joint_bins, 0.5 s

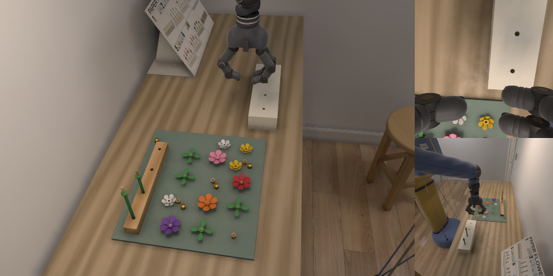R joints 94 44 -116 109 -67 -5 -40, 692 -262 175, -1 1 -100, -98 -22 1, 32, tips 0 -28 159, 15 26 160, -15 26 160. Torso joints 910. Base. Camera 427 575 817, 31 -63 -71, -92 -39 -6

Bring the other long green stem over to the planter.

125 86 135 110 123 134 155 53 128 128 128 128 128 128 128 128 128 130 128 128 128
